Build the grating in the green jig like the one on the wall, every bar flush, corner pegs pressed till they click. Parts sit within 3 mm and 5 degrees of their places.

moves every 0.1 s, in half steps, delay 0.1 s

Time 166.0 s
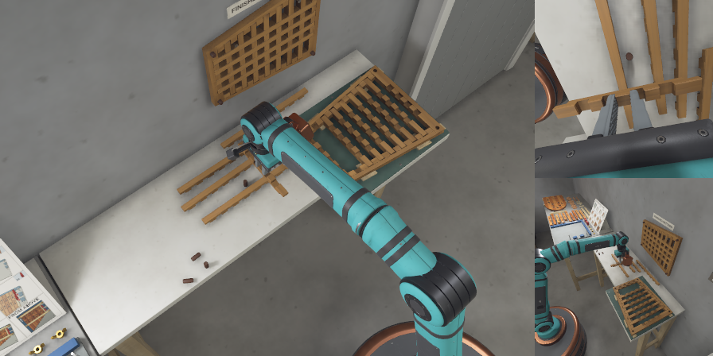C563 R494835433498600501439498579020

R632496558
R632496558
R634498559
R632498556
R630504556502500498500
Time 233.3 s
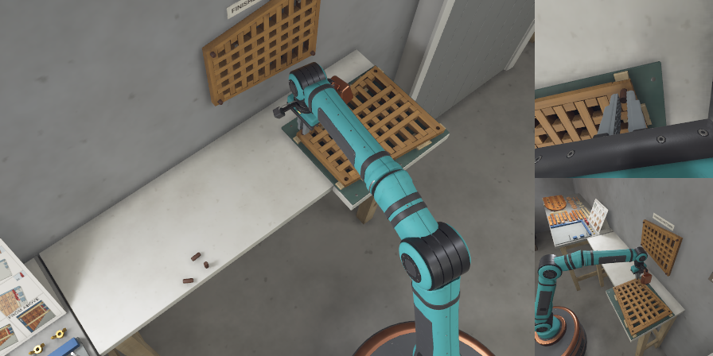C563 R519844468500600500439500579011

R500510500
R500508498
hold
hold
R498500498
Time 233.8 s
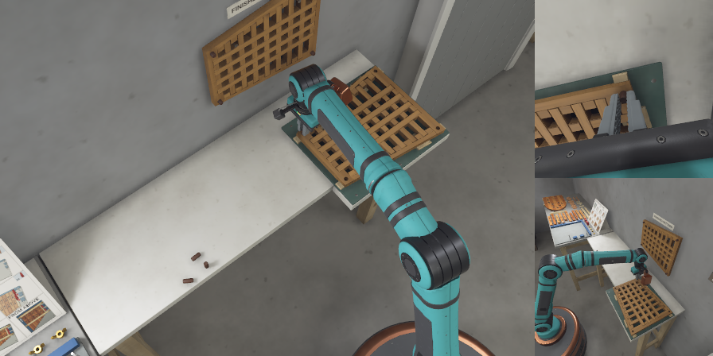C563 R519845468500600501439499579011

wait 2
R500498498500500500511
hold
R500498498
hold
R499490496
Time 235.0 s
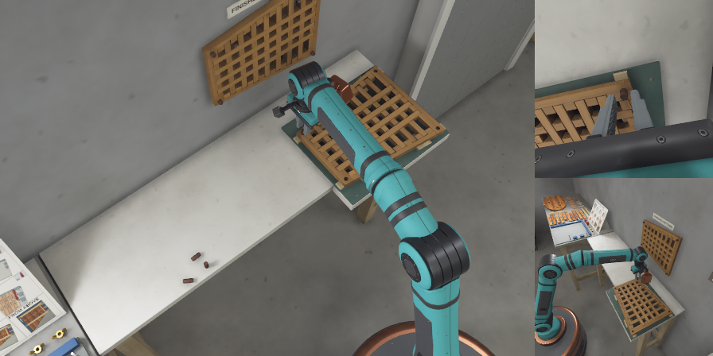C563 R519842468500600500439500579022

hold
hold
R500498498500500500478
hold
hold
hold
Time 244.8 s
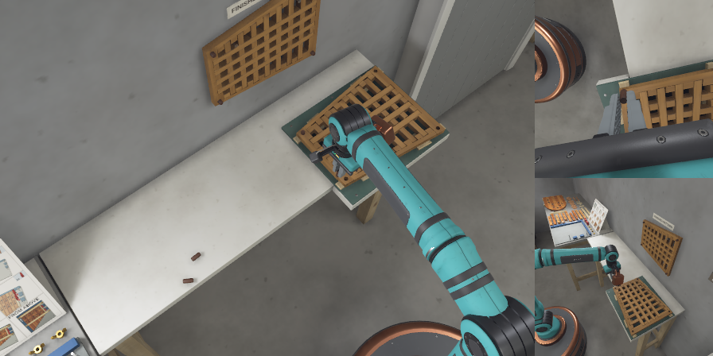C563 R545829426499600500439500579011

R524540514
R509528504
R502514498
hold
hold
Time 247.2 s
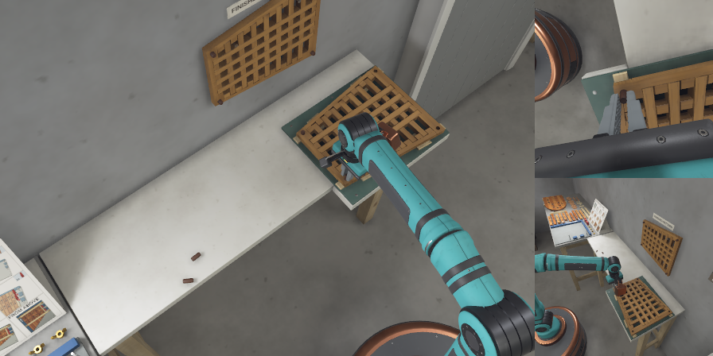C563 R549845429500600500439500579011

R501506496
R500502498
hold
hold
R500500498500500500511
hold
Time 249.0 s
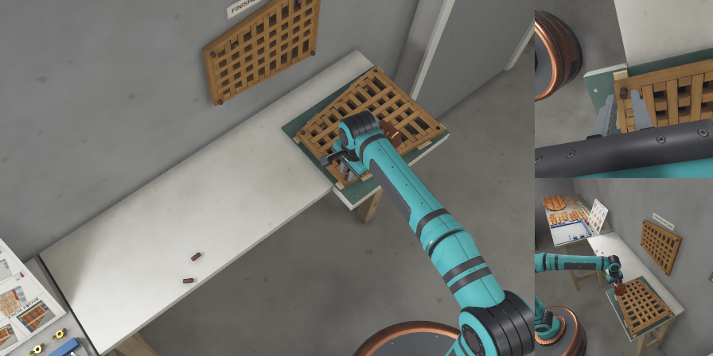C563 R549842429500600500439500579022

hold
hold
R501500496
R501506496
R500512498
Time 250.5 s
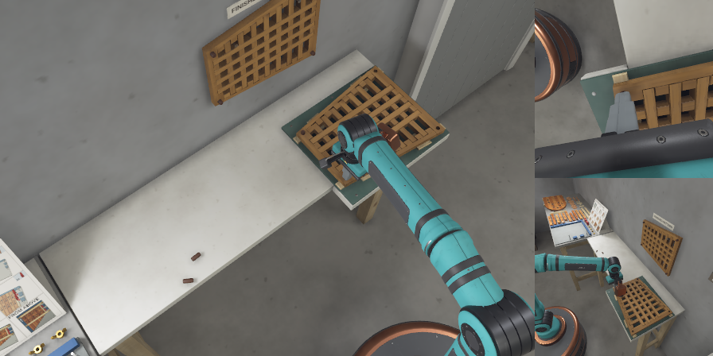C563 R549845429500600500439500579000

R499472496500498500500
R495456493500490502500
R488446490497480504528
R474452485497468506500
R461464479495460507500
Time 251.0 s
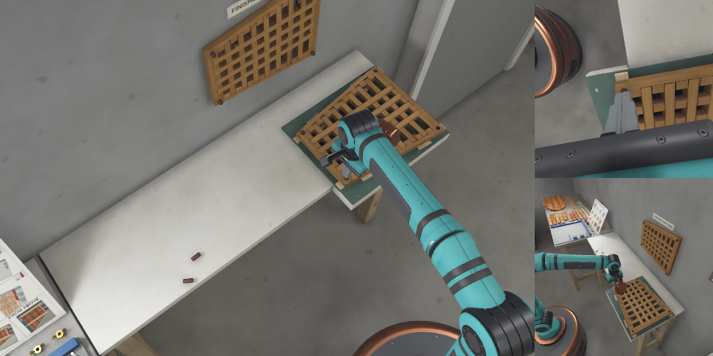C563 R547838428498600499432500573021

R452474475494454509500
R446480472494452511500
R443486469496450511500
R443490469498450512500
R443492469498450512500
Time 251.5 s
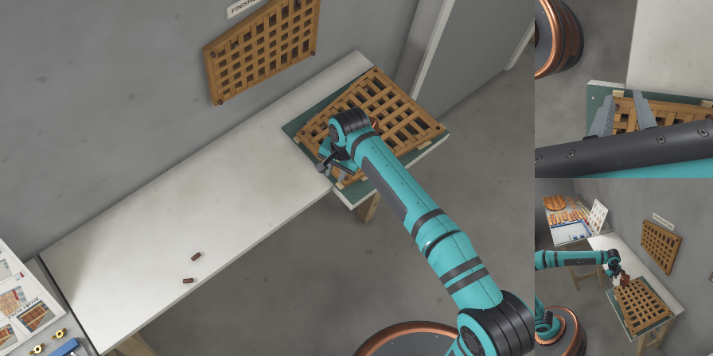C563 R536835423493600494412497547028

R443494469498450512500
R443496469498450514500
R443496469498452514500
R441496469499452514500
R443496469499452514500
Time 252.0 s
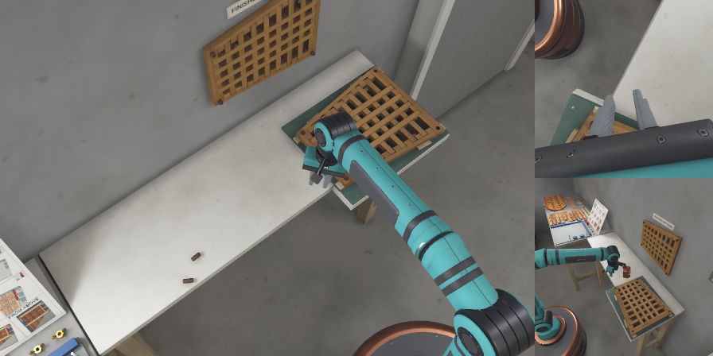C563 R525834417487599489402489514028

R441496469501450516500
R443498469501452516500
R442498471501452516500
R442498471501452516500
R442498471503452517500
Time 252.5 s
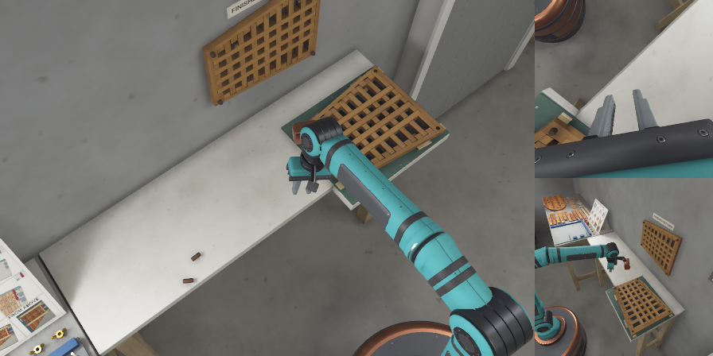C563 R513834411482597484405479479028

R443496469503452519500
R443496467503452519500
R443496469505452519500
R443496469505454519500
R443496469505454519500
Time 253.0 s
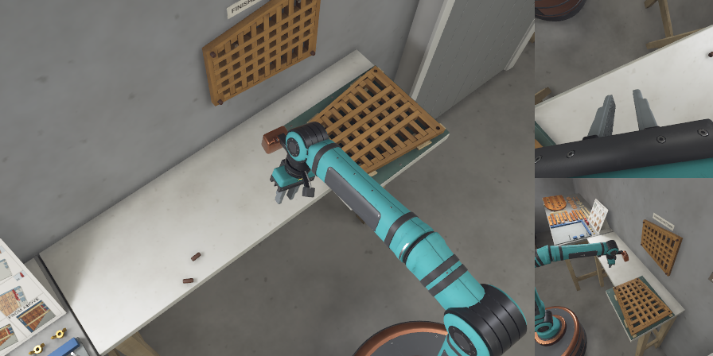C563 R501834405476595480421469448028

R443496469506454521500
R442496471506454521500
R442496471506454521500
R442496471506454521500
R442498471508454522500
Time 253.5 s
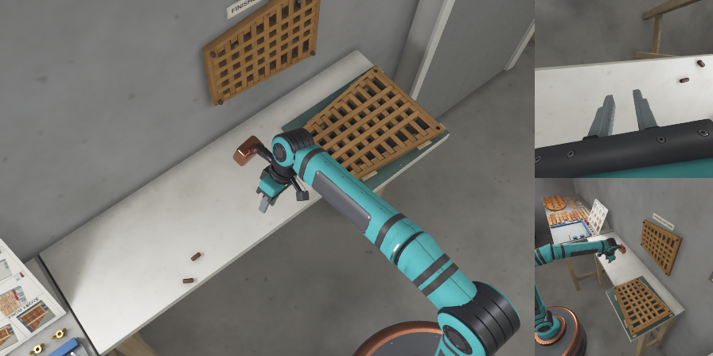C563 R489834399470592475447462424028

R443496469508454522500
R445496470510456524500
R445496470510456524500
R445498470510456524500
R442498471510456524500
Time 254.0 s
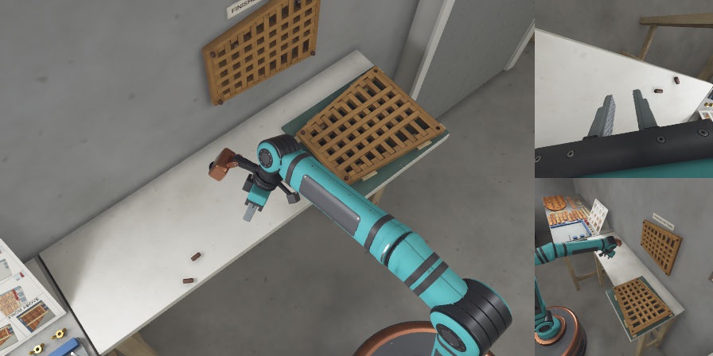C563 R477834393465589470480462410028

R442500471510458524500
R443500469512458524500
R445500470512458524500
R445502468513458527500
R445506470513458527500
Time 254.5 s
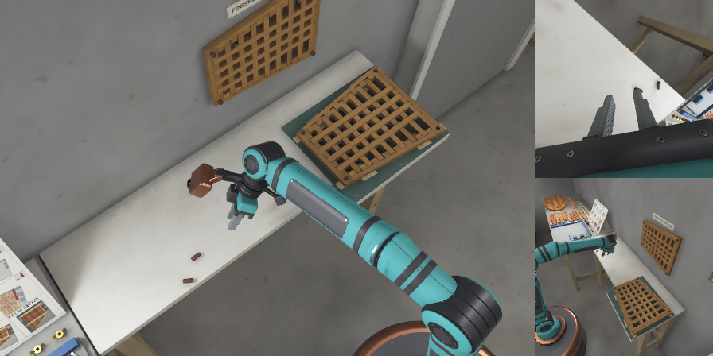C563 R465834388460585466515469406028

R446510470513458527500
R448514470513458527500
R451518469513460527500
R455522469515462527500
R459526470515462527500
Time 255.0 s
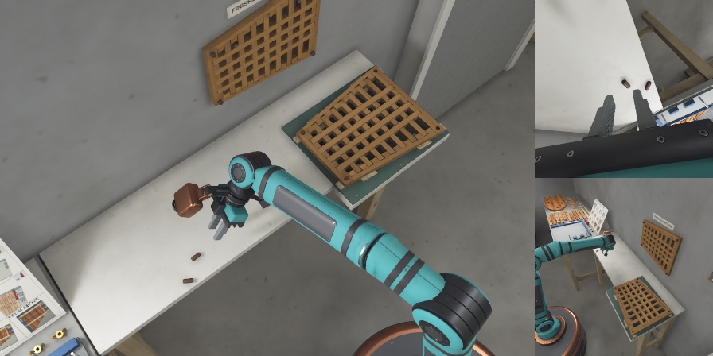C563 R455838382455581462546484413028

R466528474514466525500
R473528479512472523500
R481524482509478516500
R484520485506484511500
hold
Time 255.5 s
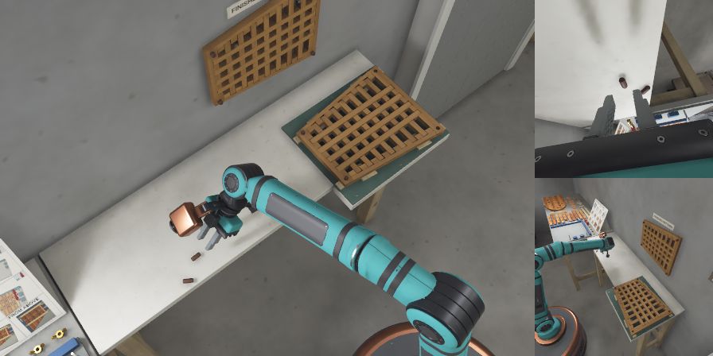C563 R449843377451577459564499423028

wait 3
R502498498
hold
hold
R504498499
hold
hold
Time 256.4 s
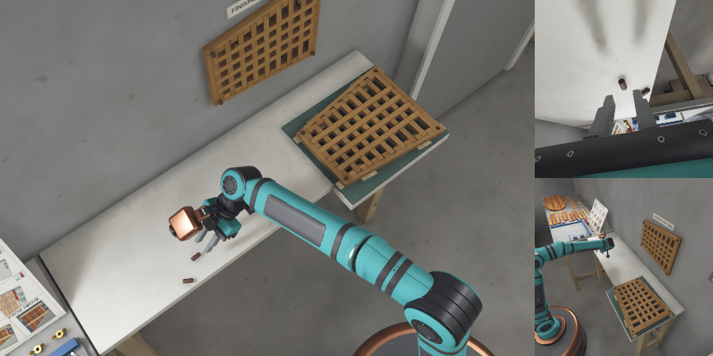C563 R448844377451577458565500424028

hold
R493508495
R486520489
R477532482
R473538479
R477534480
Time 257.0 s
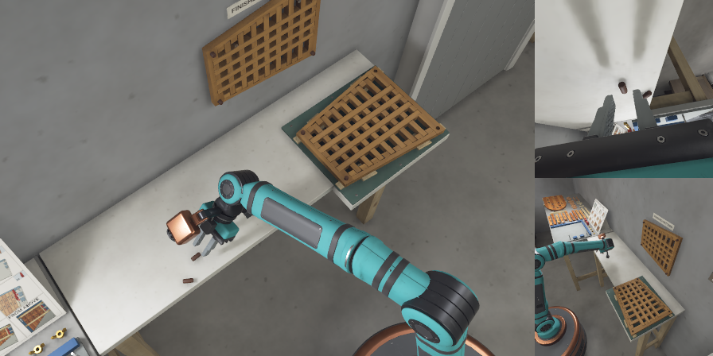C563 R445849374451577458565500424028

R483528483
R490516488
hold
R500500498
R502498500500500502472
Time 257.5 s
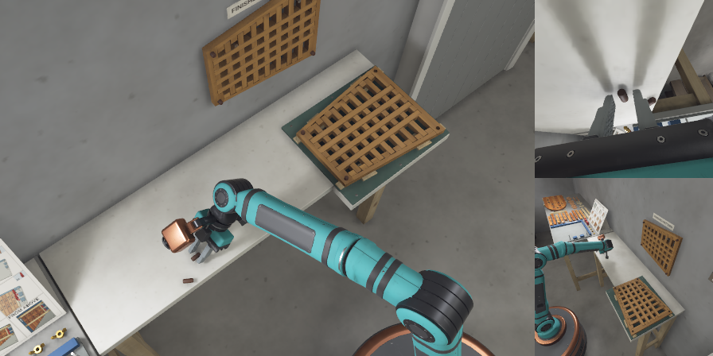C563 R443853372451577458565500424028

hold
hold
hold
R502494498
R502478498
R502462498502500500500
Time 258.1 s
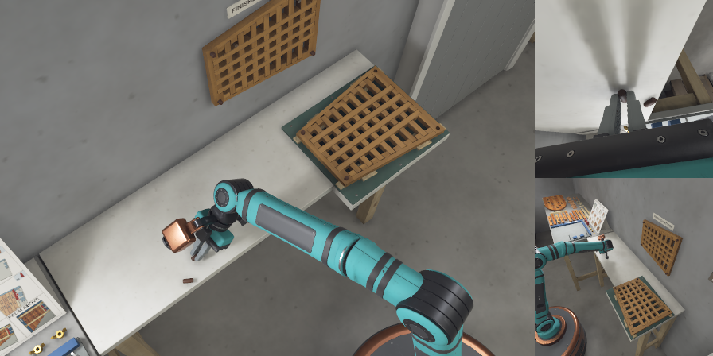C563 R443853372451576458565500424011

R502454500508498499500
R502456502516496499500
R501466504527492499500
R503476505537488499500
R504482503543486498500
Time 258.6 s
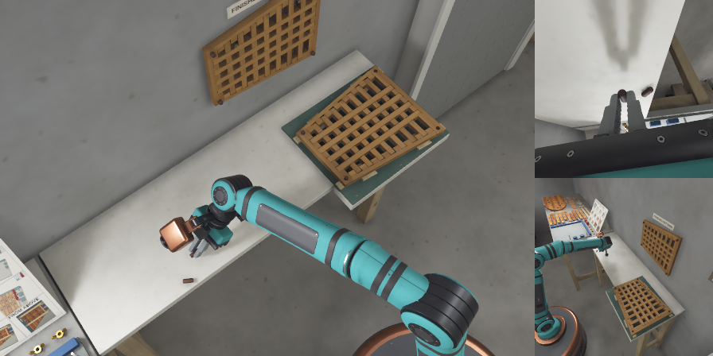C563 R443845373452580464567507426011

R502484500545484496500
R502486500546484494500
R502486498546484492500
R501486496546484492500
R501488494544484492500
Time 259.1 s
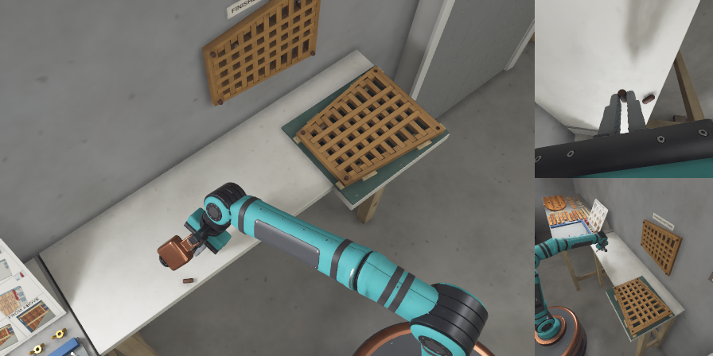C563 R443843373458590487575526440011

R501492494545482490500
R501494494545482488500
R501494492545482488500
R502496490543482485500
R503498492543484485500
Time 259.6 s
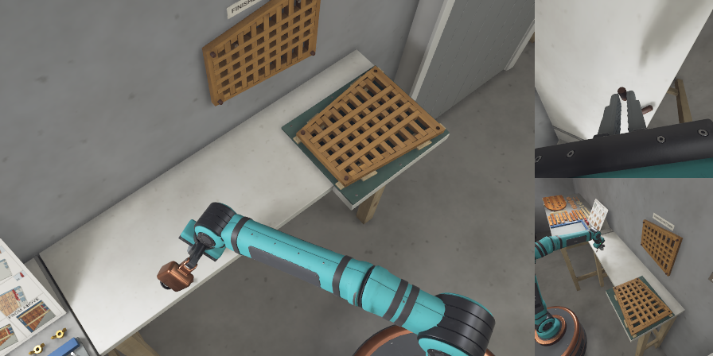C563 R443842372465593511584536460011

R501498492542484483500
R501500494542482483500
R501500494542482481500
R503504494542482481500
R503504496540484479500
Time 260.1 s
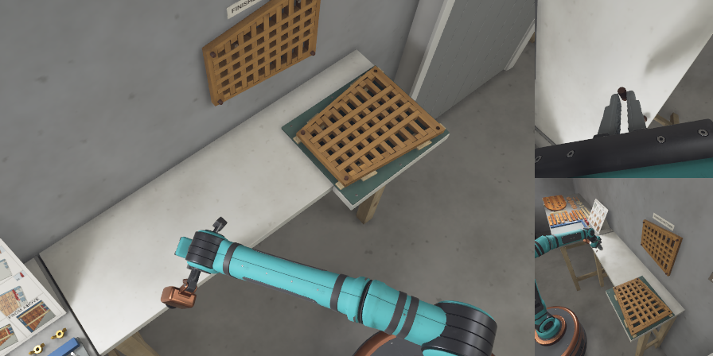C563 R443843370474590535592534481011

R503506496540484479500
R502506498541484477500
R504508501541486477500
R506508503539486475500
R505508505537486474500
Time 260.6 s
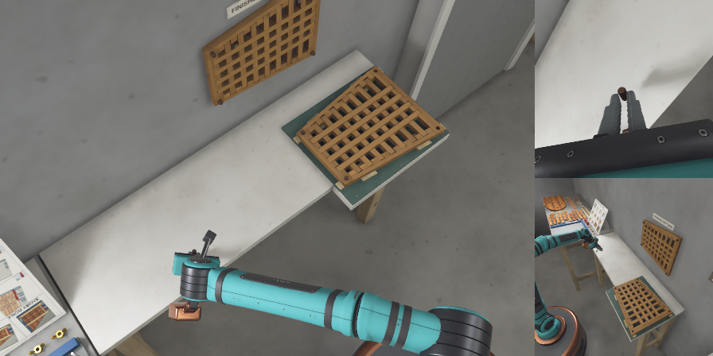C563 R443845370482580557598522500011

R504506503535488476500
R506506503533490477500
R504504503528492481500
R504506503521494485500
R504508503514496490500
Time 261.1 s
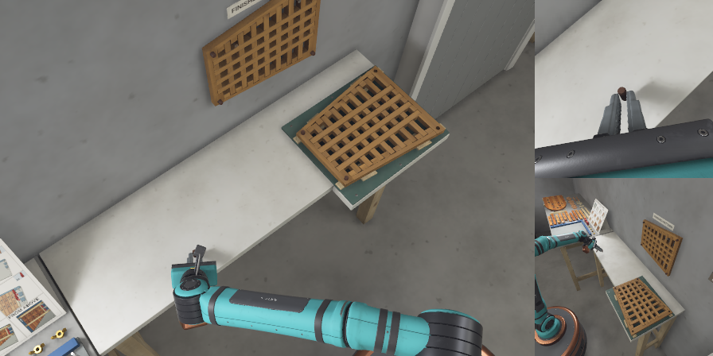C563 R443846371489567573599504512011

hold
hold
hold
hold
R502510500
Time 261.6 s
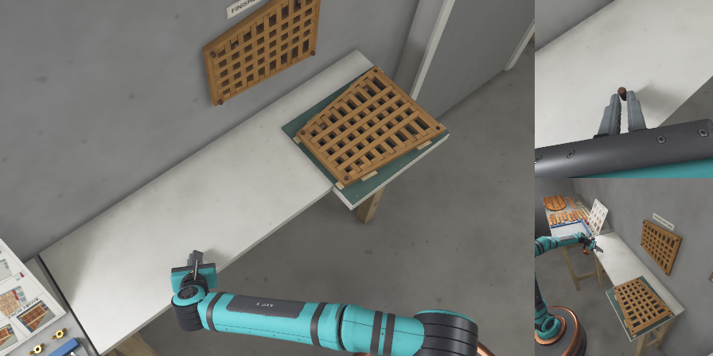C563 R444848371490564576599501513011

R502520500
R502522500500500498500
R502516500
R502508498
R502504498500500500514
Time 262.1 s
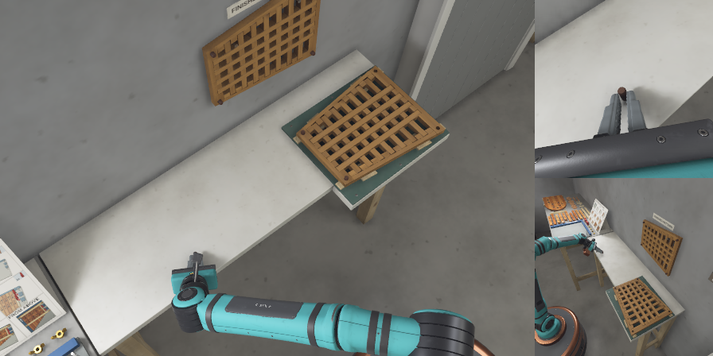C563 R443851371490564576599500513011

hold
hold
R504498501
R504494501
R504484501
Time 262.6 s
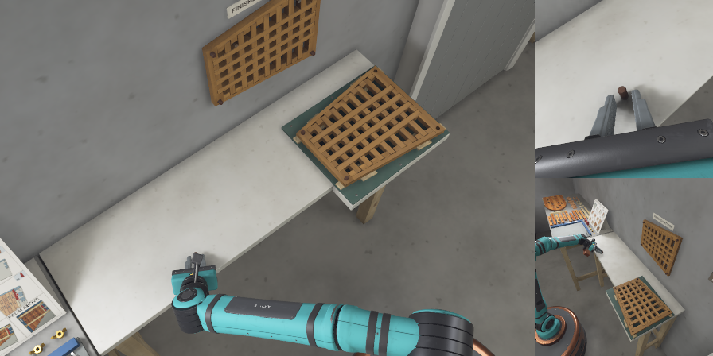C563 R443852371490564576599500513025

R502468500
R502452500498500502500
R502444500492500501500
R504454501480500498500
R504470503468500496500
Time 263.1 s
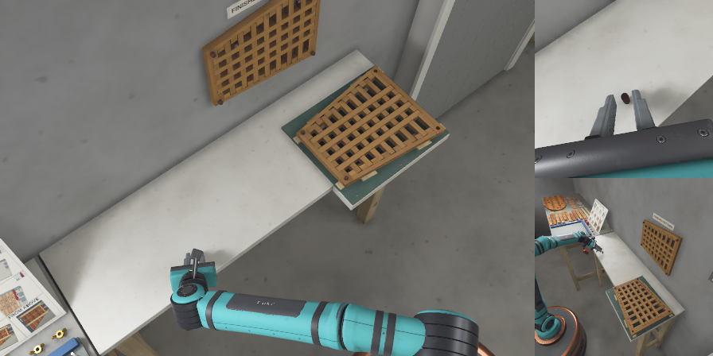C563 R444844371490567573599500513025

R501484504458500495500
R501490504452500493500
R502490502450500495500
R502490502448500495500
R502488502448500495500
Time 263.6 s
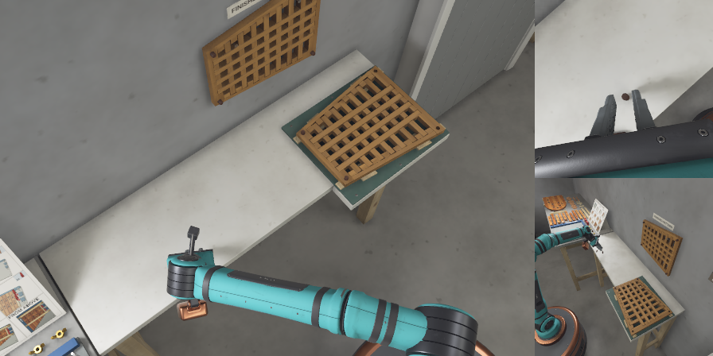C563 R444842372494587548599500513025

R502488502448500495500
R502488502450500495500
R502486500452500493500
R502486500456500494500
R502488500462500495500
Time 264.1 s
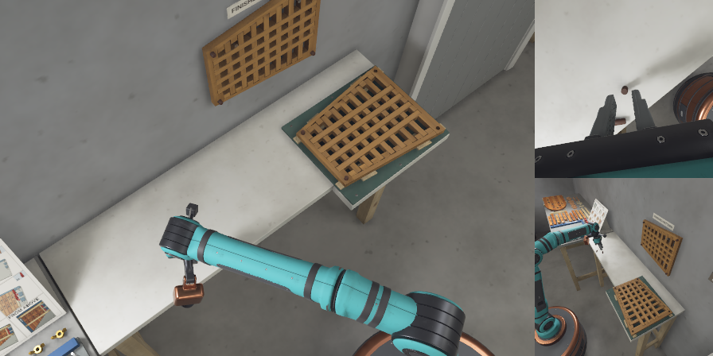C563 R443840372498599516599500513025

R502490500470500497500
R504490501478500498500
hold
hold
R502498500498500500500
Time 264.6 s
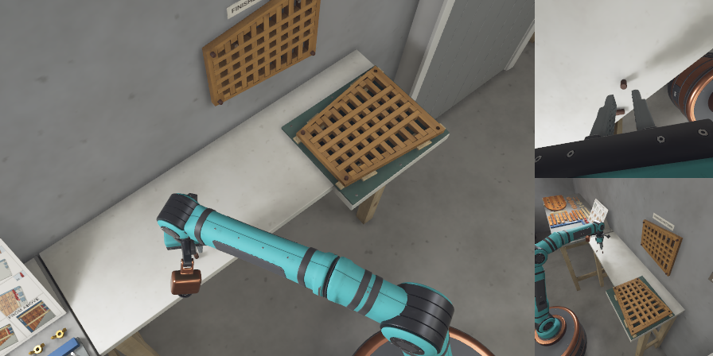C563 R443839372500600501599500513025

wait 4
R504496501
hold
hold
R504496503
R503496505
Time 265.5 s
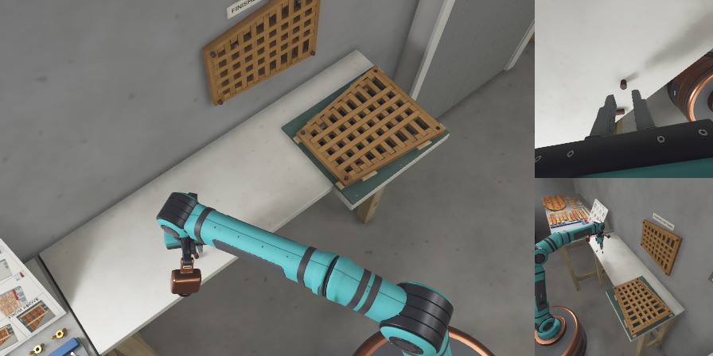C563 R443839372500600500599500513025

hold
hold
hold
R504512501
R502528500
R502544500
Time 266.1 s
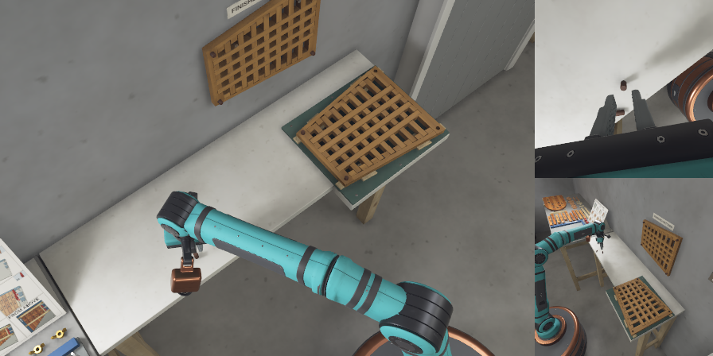C563 R444840373500600500599500513025

R502550500
R502544500
R504536501
R502520500
hold
